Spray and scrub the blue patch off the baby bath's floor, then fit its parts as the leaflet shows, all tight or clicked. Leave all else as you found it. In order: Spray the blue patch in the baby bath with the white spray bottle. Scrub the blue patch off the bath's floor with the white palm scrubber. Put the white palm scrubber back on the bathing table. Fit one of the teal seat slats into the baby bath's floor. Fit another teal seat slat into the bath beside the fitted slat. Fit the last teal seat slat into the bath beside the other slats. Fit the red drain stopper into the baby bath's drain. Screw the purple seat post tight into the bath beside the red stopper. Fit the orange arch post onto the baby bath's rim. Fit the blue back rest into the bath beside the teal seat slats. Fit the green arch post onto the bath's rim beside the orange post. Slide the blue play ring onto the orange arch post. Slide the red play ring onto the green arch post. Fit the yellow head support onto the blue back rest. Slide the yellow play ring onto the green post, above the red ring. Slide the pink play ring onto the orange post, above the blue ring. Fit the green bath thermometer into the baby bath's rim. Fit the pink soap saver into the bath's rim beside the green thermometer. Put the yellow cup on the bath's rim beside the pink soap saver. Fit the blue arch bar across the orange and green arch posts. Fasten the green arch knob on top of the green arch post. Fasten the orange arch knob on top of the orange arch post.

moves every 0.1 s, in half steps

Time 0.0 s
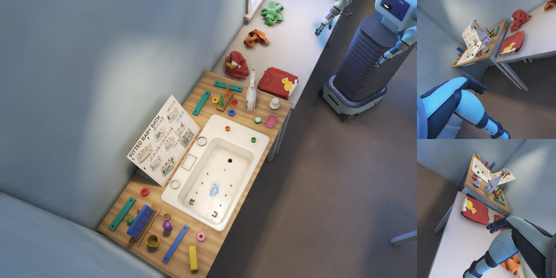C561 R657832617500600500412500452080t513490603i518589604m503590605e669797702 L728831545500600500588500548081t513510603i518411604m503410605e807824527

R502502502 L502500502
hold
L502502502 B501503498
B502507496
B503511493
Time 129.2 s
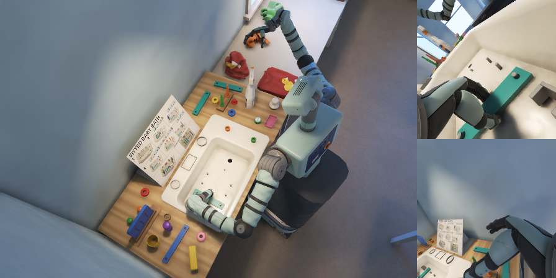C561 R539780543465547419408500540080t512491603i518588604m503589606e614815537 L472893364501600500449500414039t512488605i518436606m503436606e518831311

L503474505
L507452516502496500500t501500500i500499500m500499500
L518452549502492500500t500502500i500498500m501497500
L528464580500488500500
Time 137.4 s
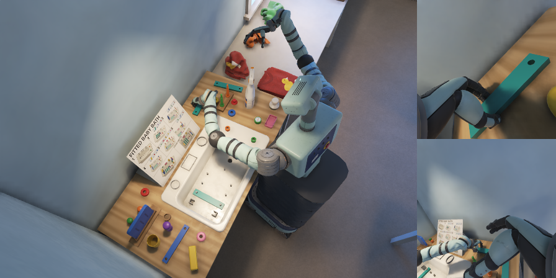C561 R539780543465547419408500540080t512491603i518588604m503589606e614815538 L456871507500600500590500456035t513485605i518438606m504439606e488825422

Lt500500499i500502499m500502499
Lt500492499i500504499m500503499
Lt501484497i500507498m500505498
Lt501481496i500510497m500506498
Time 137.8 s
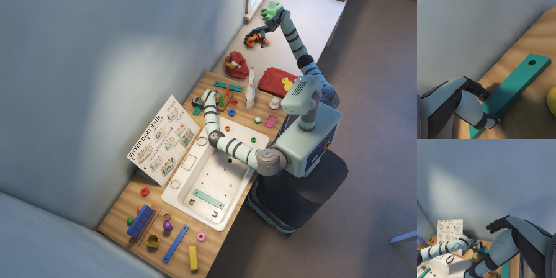C561 R539780543465547419408500540080t512491603i518588604m503589606e614815538 L456871507500600500590500456032t513485604i518441605m504440605e488825422

hold
L502496498i499511498m500507498
L503472497500504500500
L502446492500508500500
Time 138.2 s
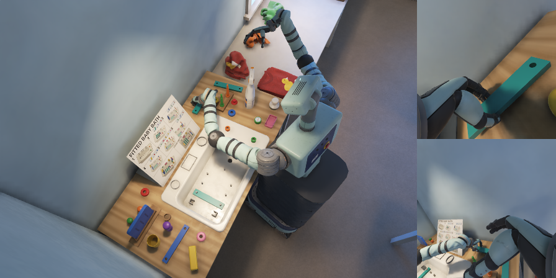C561 R539780543465547419408500540080t512491603i518588604m503589606e614815538 L456867507500600500589500454031t513484604i517441606m504441605e488824421

L503428488500518500500
L503416484500530500500
L504412482500534500500
L504414482500536500500
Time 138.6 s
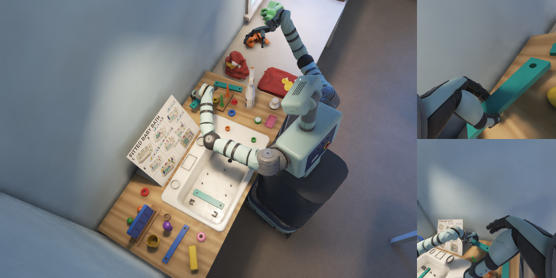C561 R539780543465547419408500540080t512491603i518588604m503589606e614815538 L456848504500600500577501436031t513484604i517441606m504441605e482817415

L502414482500536498500
L502414482500536498500
L502414480500536500500
L504414480500536500500
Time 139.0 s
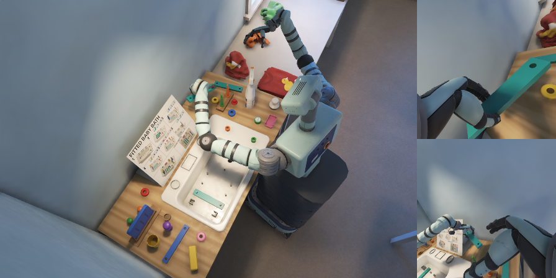C561 R539780543465547419408500540080t512491603i518588604m503589606e614815538 L457832501500600500558500419031t513484604i517441606m504441605e478809410

L504416480500536500500
L503424474500534500500
L505444456500534498500
L509468439498536498500
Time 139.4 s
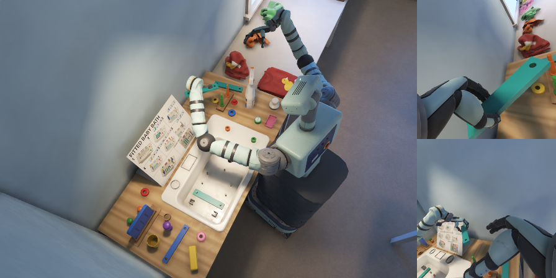C561 R539780543465547419408500540080t512491603i518588604m503589606e614815538 L458815495500600500534500406031t513484604i517441606m504441605e476803406

L508492424498536500500
L509508418500534500500
L509512428500528498500
L507514446498520498500
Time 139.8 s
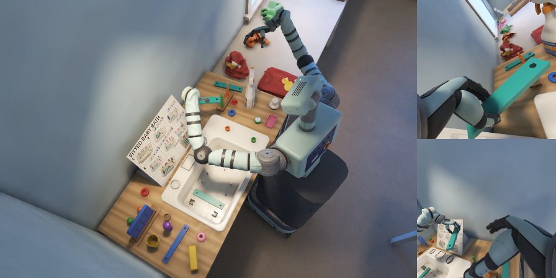C561 R539780543465547419408500540080t512491603i518588604m503589606e614815538 L460815477500600501507501400031t513484604i517441606m504441605e472806392

L506510473
L502506490498502500500
hold
hold
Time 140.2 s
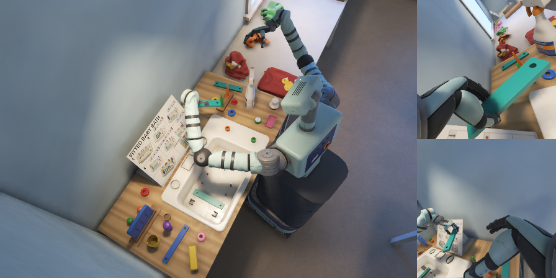C561 R539780543465547419408500540080t512491603i518588604m503589606e614815538 L460816475500600500505500400031t513484604i517441606m504441605e472807389

L502500498500500498500
hold
hold
L502502498 B500499505
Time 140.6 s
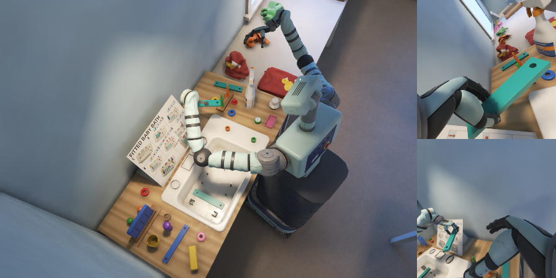C561 R539780543465547419408500539080t512491603i518588604m503589606e614815538 L460816475501600500505500400031t513484604i517441606m504441605e472807389

B500497516
B501494530
B501491543
B501488554
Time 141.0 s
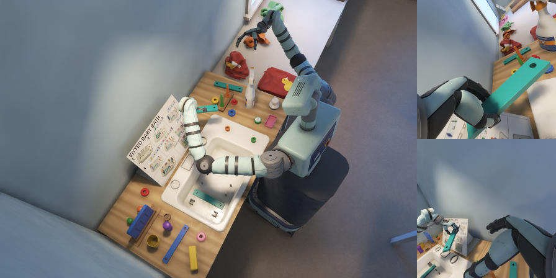C561 R527780538474547416404500529080t512491603i518588604m503589606e605815540 L455816462501600500515500401031t513484604i517441606m504441605e476807380

B501486563
B502485568
B502485570
B502485571
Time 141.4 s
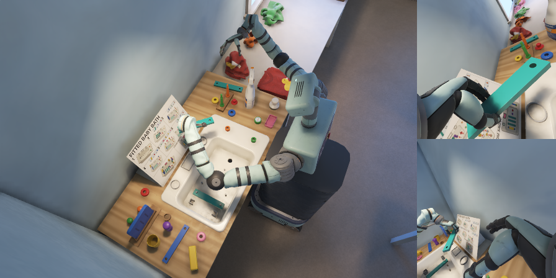C561 R505780525492547412400500508080t512491603i518588604m503589606e581815544 L451816436501600500536500407031t513484604i517441606m504441605e488807360

B502486567
B502488561
B501489552
B500491540
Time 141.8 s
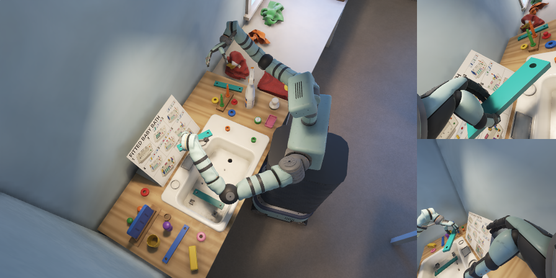C561 R489780510508547412400500491080t512491603i518588604m503589606e559815542 L452816413501600500552500415031t513484604i517441606m504441605e503807344

B500494527
B501498513
hold
hold
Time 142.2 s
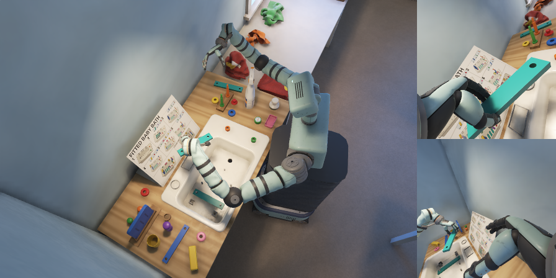C561 R486780507511547413401500487080t512491603i518588604m503589606e553815541 L452816408500600500555500417031t513484604i517441606m504441605e507807340

hold
hold
hold
hold
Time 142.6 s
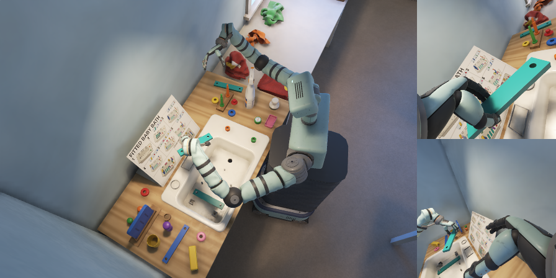C561 R486780507511547413401500487080t512491603i518588604m503589606e553815541 L452816408500600500555500416031t513484604i517441606m504441605e507807340

hold
hold
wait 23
Lt500484497i500511497
hold
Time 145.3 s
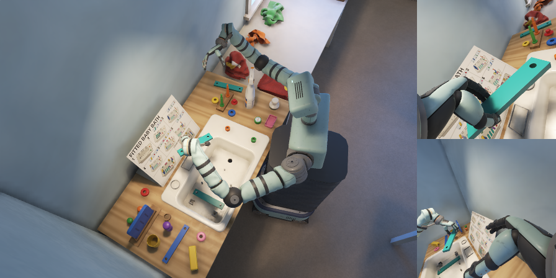C561 R486780507511547413401500487080t512491603i518588604m503589606e553815541 L452816408501600500555500416031t512484604i517441606m504441605e507807340

hold
hold
hold
L519494478500508500500
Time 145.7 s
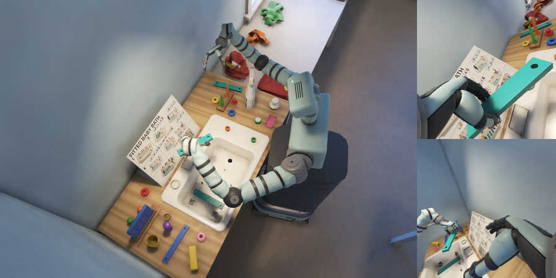C561 R486780507511547413401500487080t512491603i518588604m503589606e553815541 L453816408501600500554500416031t512485604i517441606m504441605e507807340

L536488455500518500500
L551490435500526500500
L557498426500532500500
L548528437500536500500
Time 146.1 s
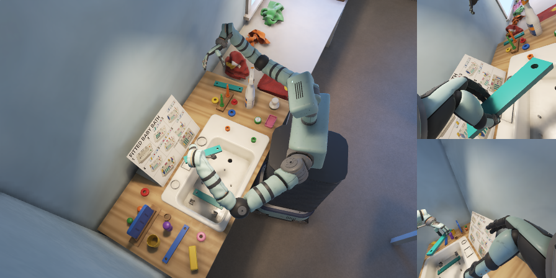C561 R486780507511547413401500487080t512491603i518588604m503589606e553815541 L462814396500600500539500408031t511485604i517441606m504441605e513807328

L536558455500536498500t502483497
L522582472500536498500
L514598484498534500500
L511602488498534500500e508564510
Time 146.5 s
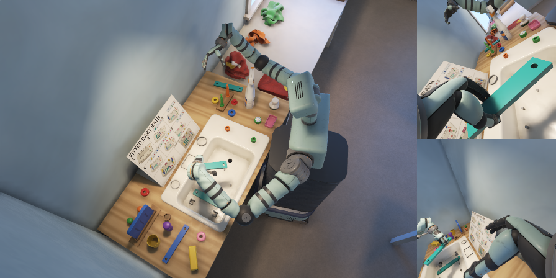C561 R486780507511547413401500487080t512491603i518588604m503589606e553815541 L467834388500600500509500400031t512485604i517441606m504441605e519818323

L511602488500534500500
L511602488500534500500
L511602488500534500500
L510602490498532500500
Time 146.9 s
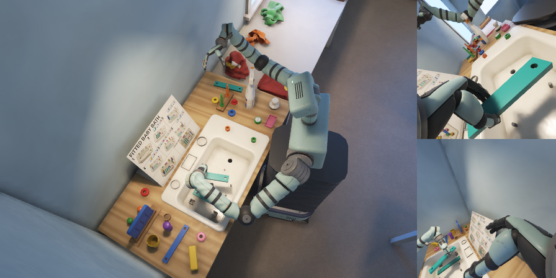C561 R486780507511547413401500487080t512491603i518588604m503589606e553815541 L469857386500600501482501402031t512485605i517441606m504441605e522831326

L510602490498532500500
L510600490500534502500
L510598490500532502500
L510580492500526500500
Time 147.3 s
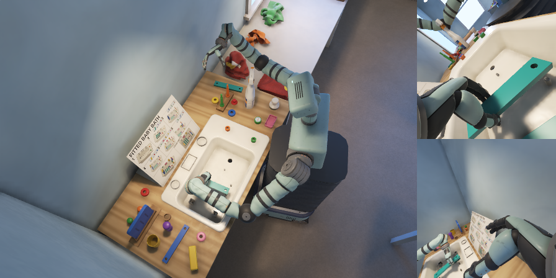C561 R486780507511547413401500487080t512491603i518588604m503589606e553815541 L471876384500600501461501408031t512485605i517441606m504441605e523841331

L508558493498520500500e498524526
L505530497498510502500
hold
L502500500t503482496
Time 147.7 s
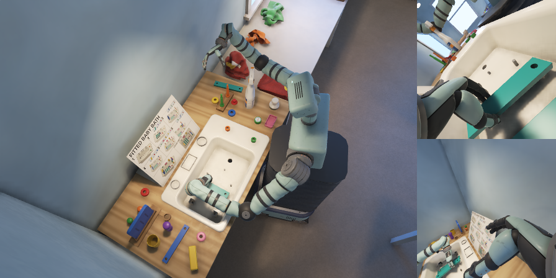C561 R486780507511547413401500487080t512491603i518588604m503589606e553815541 L471884383500600500453500412031t512485605i517441606m504441605e524845334

L502500498500500500500
hold
L502500500
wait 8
Lt501483497
hold
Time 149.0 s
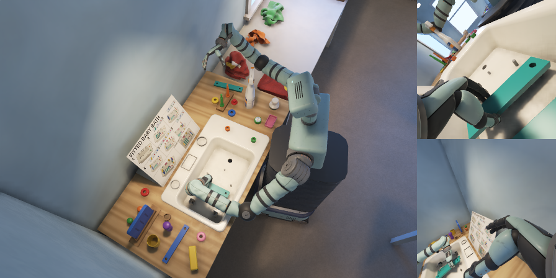C561 R486780507511547413401500487080t512491603i518588604m503589606e553815541 L472884383500600500453500412031t513485605i517441606m504441605e524845334

hold
hold
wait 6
Lt500482496
hold
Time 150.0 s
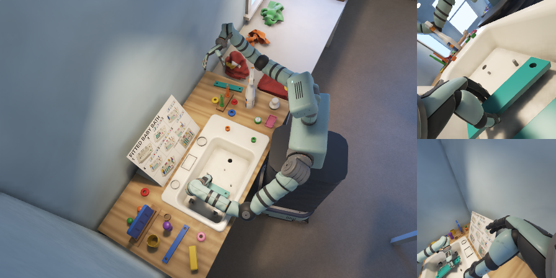C561 R486780507511547413401500487080t512491603i518588604m503589606e553815541 L472884383500600500453500412031t513485605i517441606m504441605e524845334

hold
L500504500497502493500
L500510502493504484500
L499510504495504485500
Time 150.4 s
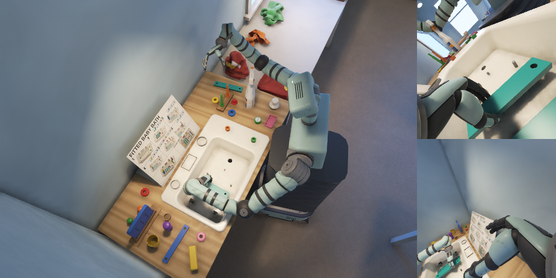C561 R486780507511547413401500487080t512491603i518588604m503589606e553815541 L471885383506600498451501413031t512485605i517441606m504441605e521843336

L500506502497502493500
L502506500
L504508499
L504510499
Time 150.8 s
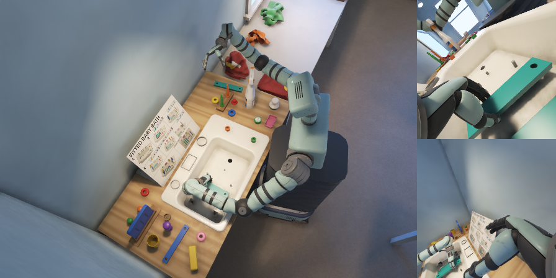C561 R486780507511547413401500487080t512491603i518588604m503589606e553815541 L471887383509600497451501413031t512485605i517441606m504441605e520843338

L502512498
L502512500
L502510500
L502510498
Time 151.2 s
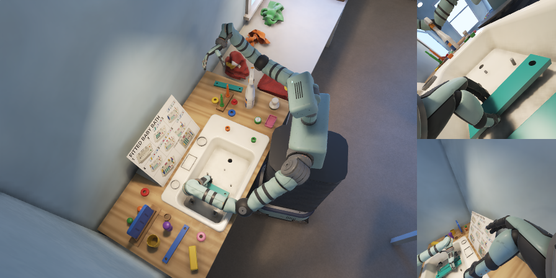C561 R486780507511547413401500487080t512491603i518588604m503589606e553815541 L471889383509600496451501413031t512485605i517441606m504441605e521844339

L502510500
L502510500
L502512500
L502512500
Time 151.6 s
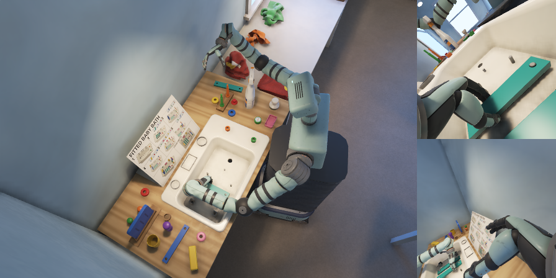C561 R486780507511547413401500487080t512491603i518588604m503589606e553815541 L471892383509600496451501413031t512485605i517441606m504441605e521845339

L502512500
L502508498
hold
hold
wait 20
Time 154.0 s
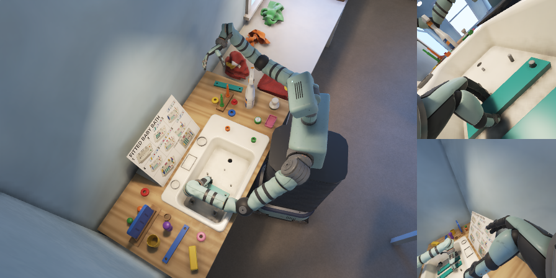C561 R486780507511547413401500487080t512491603i518588604m503589606e553815541 L471893383509600496451501413031t512485605i517441606m504441605e521846340

R503494495508504500500t500503501i500498501 Lt502484497i500510497m500505499
R502486492518510500500t500511501i500489501m500494500 L502500500t501493499i500504499m500502499
R501480488524514501500t500516501i500484501m500489500 Lt500501500i500499500m500499500
R501478486529518500500i500487500m500489499 L502500498
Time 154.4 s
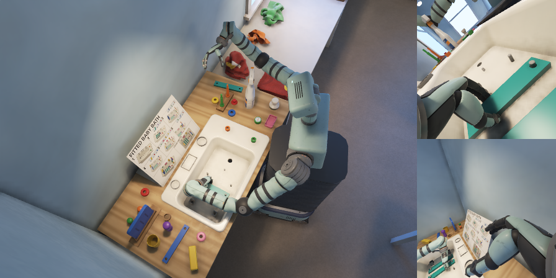C561 R485777505506557418400501494069t513500605i518578606m503584606e553810542 L471893383509600496451501413033t513486605i518440605m504440605e521846340

R503480488531518500500t500504500i500496500m500489500 Lt500502500i500498500m500498500
R503488495533514501500t500502500i500499500m500499500 Lt500502500i500498500m500498500
R507510506534508503500t500508500i500495500m500498500 Lt500504500i500496500m500496500
R512534519534500503500t500502500i500498500m500498500 L502496500t500507500i500490500m500490500
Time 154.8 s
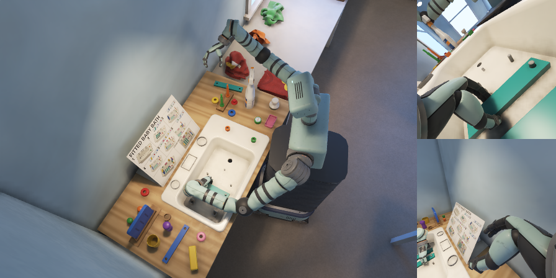C561 R486776505497576435400500504055t513506605i518573605m503577605e554803543 L471893383509600497451501413038t513488605i518438606m504438605e521846340

R515560536530490504500t500504500i500498500m500498500e510526508 L502472500t500505500
R516580548525482505500t500498500i500501500m500496500e516550510 L502444498t500502500i500494500m500494500
R519588553520478504500t500498500e522554511 L504422493502500502500
R519588553518476504500e521554507 L507412479501498504500
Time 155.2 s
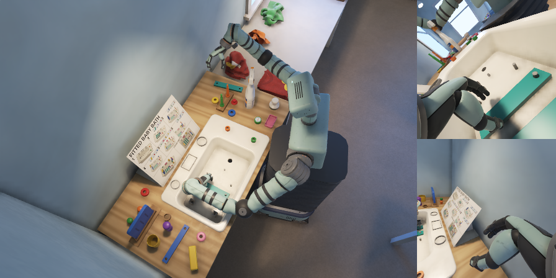C561 R488790514500587450400497495051t513509605i518571605m504573605e559812546 L471884383508600497451501413051t512493605i518430606m504430605e520841335

R520588549516474503500e520552504 L513432450501498506500
R518588549516474503500e518548502 L519462420503498507500
R518588549516476503500e517546497 L521486404505498505500
R518588549516476501500e517542496 L519504400503498505500
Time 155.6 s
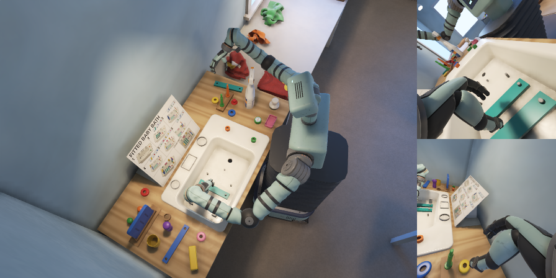C561 R492810526506592461403495475052t513507605i518571605m504572605e565824547 L474871370503600498452500412050t512492605i518429606m504429605e527835322

R520590551518476502500e515540495 L519510410501498504500
R518590551518474504500e512540492 L516508428502498502500
R516588548517472506500e509536488 L509506459
R515582544519472508500e505534487
